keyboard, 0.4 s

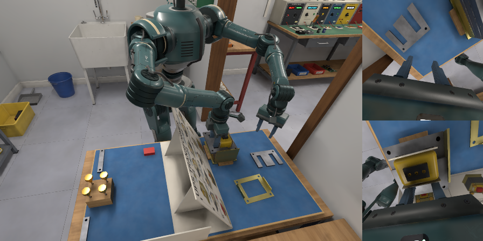R 165 597 553, 0 100 -1, 20 -1 -98, 40. L 399 589 603, 0 100 0, -75 0 66, 50. Base. Camera 693, 3 66 75, 100 -4 0

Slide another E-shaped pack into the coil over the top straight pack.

R> f1 w1 z15
